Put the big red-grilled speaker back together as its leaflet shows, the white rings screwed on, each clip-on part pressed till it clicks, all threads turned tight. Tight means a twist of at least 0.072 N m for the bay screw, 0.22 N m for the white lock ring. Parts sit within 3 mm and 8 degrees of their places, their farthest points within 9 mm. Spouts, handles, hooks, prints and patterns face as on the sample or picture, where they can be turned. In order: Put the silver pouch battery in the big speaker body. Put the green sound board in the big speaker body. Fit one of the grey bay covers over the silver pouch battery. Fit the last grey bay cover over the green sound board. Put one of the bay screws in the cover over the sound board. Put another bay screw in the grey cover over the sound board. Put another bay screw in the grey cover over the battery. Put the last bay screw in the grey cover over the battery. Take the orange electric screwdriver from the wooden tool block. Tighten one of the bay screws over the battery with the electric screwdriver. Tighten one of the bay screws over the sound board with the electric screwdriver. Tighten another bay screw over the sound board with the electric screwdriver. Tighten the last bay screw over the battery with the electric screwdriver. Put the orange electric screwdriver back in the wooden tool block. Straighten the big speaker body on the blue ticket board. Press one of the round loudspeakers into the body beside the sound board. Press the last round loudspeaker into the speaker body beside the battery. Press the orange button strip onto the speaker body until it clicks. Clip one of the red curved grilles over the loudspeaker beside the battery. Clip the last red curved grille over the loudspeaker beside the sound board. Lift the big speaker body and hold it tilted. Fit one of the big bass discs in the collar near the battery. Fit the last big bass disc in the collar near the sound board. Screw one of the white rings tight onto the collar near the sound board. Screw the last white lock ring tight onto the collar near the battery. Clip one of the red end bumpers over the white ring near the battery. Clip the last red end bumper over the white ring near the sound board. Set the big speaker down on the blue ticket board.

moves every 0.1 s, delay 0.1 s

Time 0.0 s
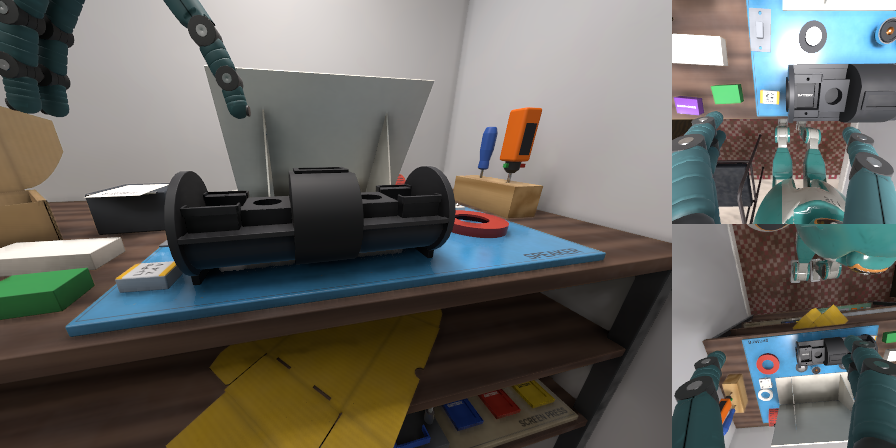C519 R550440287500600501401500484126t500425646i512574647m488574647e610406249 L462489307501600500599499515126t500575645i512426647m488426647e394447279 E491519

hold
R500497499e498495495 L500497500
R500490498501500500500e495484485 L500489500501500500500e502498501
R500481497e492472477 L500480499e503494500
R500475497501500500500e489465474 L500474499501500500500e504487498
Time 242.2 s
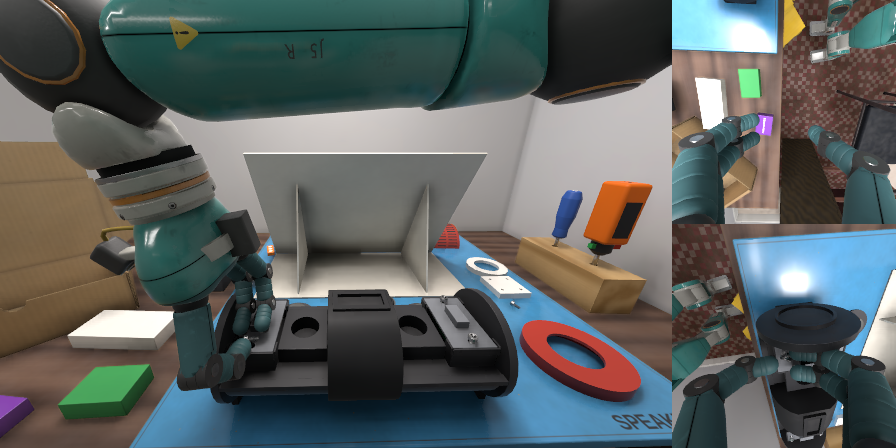C519 R480544297519597513500487599010t500486629i512513631m488513631e543479296 L427523282500600500500500400053t500536646i512465646m488466647e372457231 E491519

hold
hold
R501500501
R502500502
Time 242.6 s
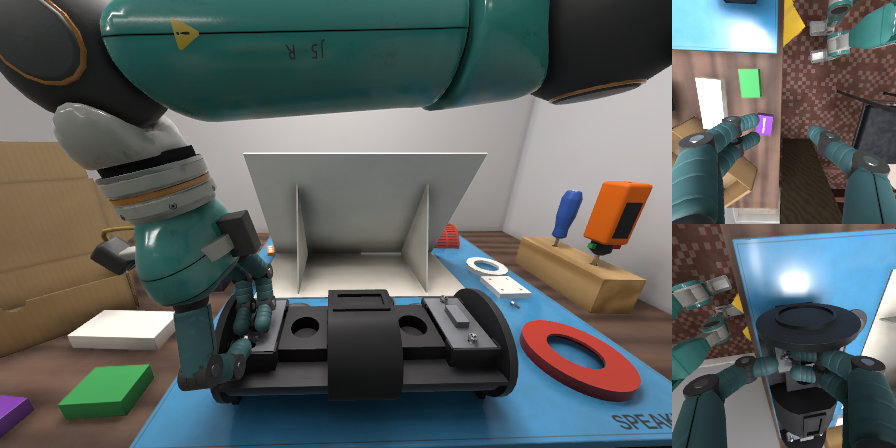C519 R480544297519597513501486599010t500486629i512513631m488513631e543479296 L427523282500600500500500400053t500536646i512465646m488466647e372457231 E491519

hold
hold
Rt500504500i500496500m500496500
Rt500505500i500495500m500495500
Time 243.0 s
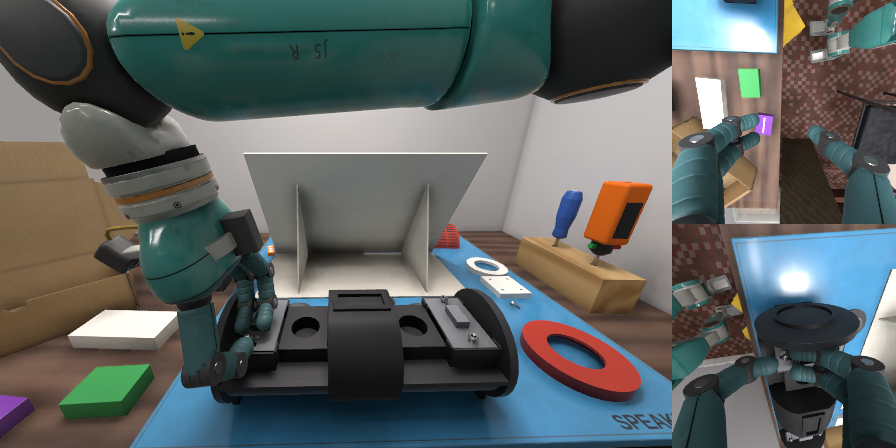C519 R480544297519597513500486599010t500486629i512513630m488513631e543479296 L427523282500600500500500400053t500536646i512465646m488466647e372457231 E491519

Rt500505500i500495500m500495500
Rt500504500i500495500m500495500
Rt500499500i500500501m500497500
Rt500501498i500499499m500499499
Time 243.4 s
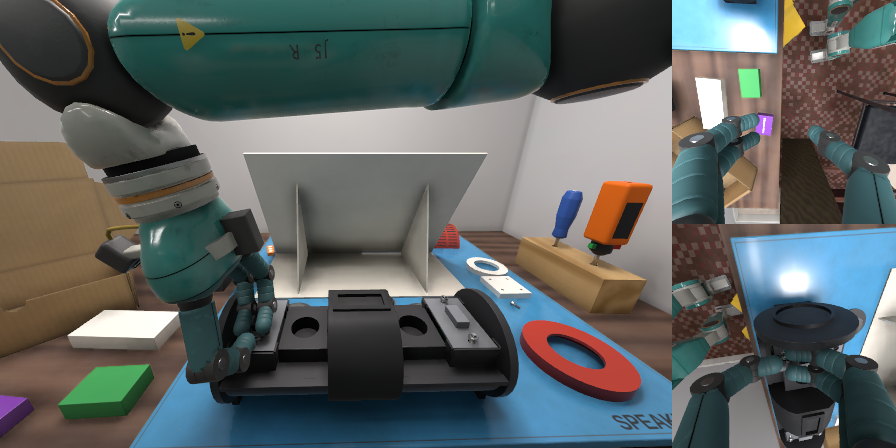C519 R481544297519597513500486599000t500490630i512508630m488507631e543479296 L427523282500600500500500400053t500536646i512465646m488466647e372457231 E491519

hold
Rt500503498i500498499m500499499
Ri500498500
hold
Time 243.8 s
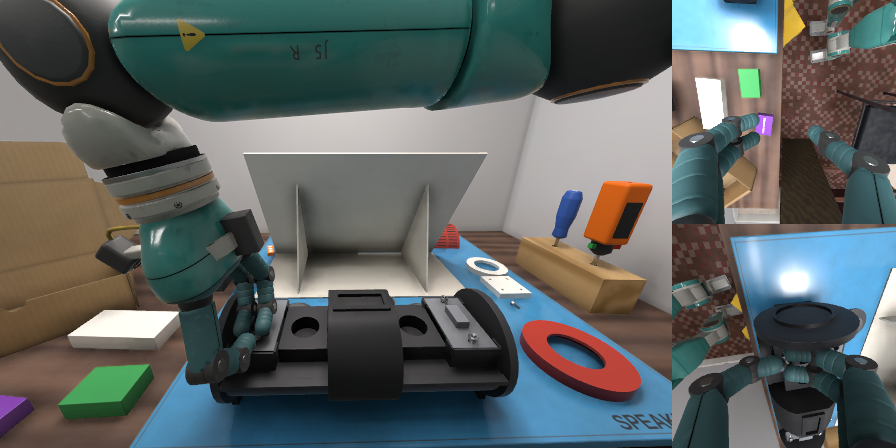C519 R481544297519597513500486599000t500490629i512508630m488506630e543479296 L427523282500600500500500400053t500536646i512465646m488466647e372457231 E491519

R501501500
hold
hold
hold
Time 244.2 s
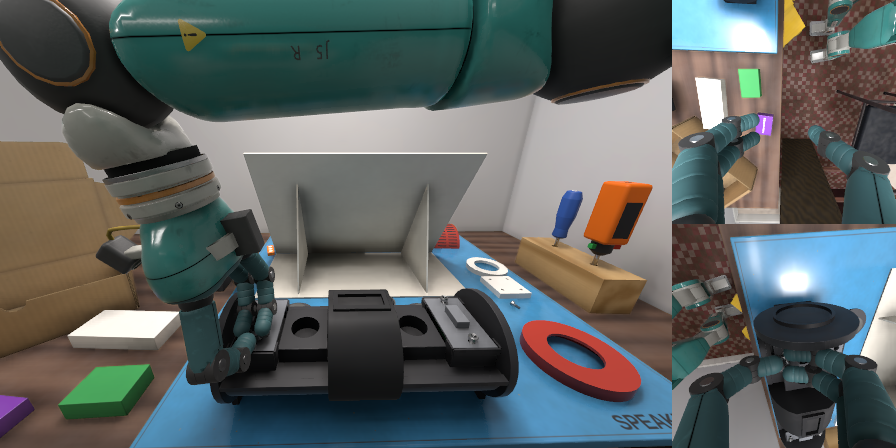C519 R481544297519597513500486599000t500490629i512508630m488506630e543479296 L427523282500600500500500400053t500536646i512465646m488466647e372457231 E491519

R501502500
hold
R500502499
R501502499499500499500
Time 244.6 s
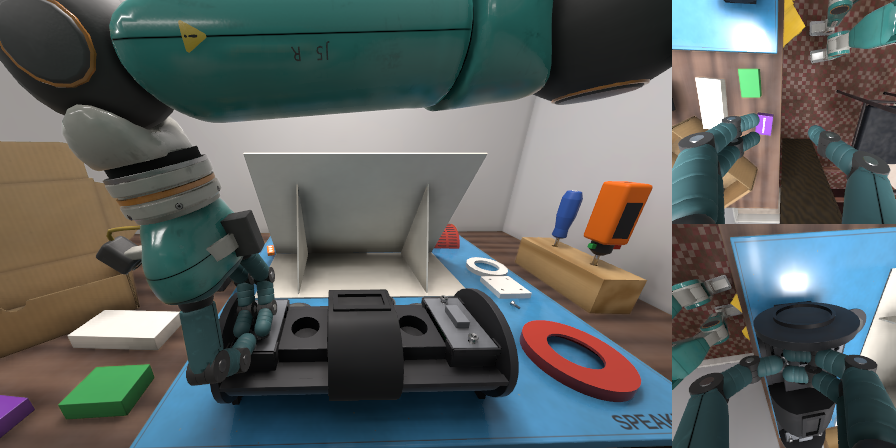C519 R481544297519597513500486599000t500490629i512508630m488506630e543480296 L427523282500600500500500400053t500536646i512465646m488466647e372457231 E491519

Rt500501500
R501501500500500500500
hold
R501500500
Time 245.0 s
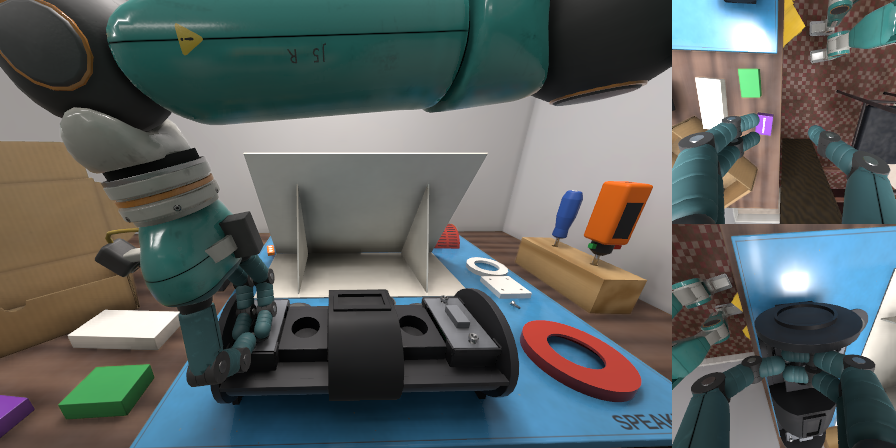C519 R481545297520597513500487599000t500492629i512506629m488506630e543480296 L427523282500600500500500400053t500536646i512465646m488466647e372457231 E491519

R501498500
R500495500t500501500
R500492500
R500490500
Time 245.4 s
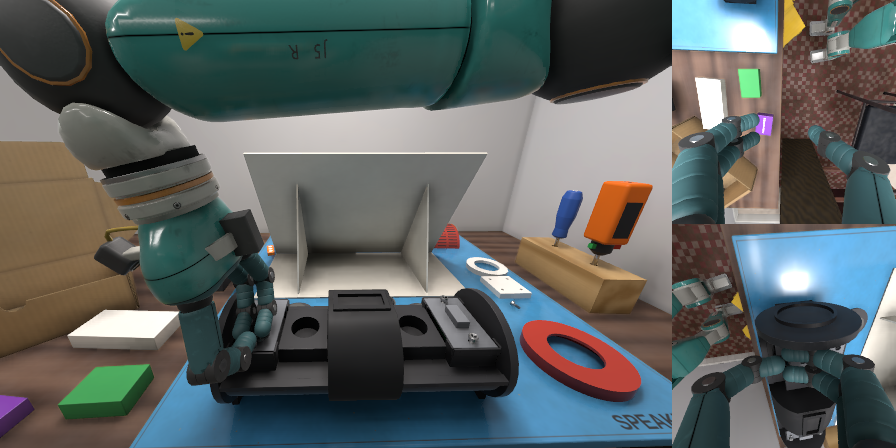C519 R481544297520597513500487599000t500492629i512506630m488506630e543479296 L427523282500600500500500400053t500536646i512465646m488466647e372457231 E491519

R502490501i500499500m500499500
R503490502
R502493502
hold
